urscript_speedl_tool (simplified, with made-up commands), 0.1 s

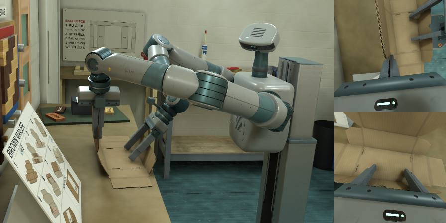R -107 532 1439, -64 75 -16, -24 0 97, 103. L -206 420 1282, -5 97 23, 97 -1 25, 2. Base. Camera 551, 2 25 97, 100 -6 0

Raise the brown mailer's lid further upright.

right: speedl(in_tool([0.001, 0.001, 0.005, 0.00, 0.00, 0.00]), a=5)
right: rq_move(48)
left: speedl(in_tool([0.011, 0.124, -0.039, 0.16, -0.01, 0.13]), a=5)
left: rq_move(254)
set_base([0.000, 0.000, 0.00])
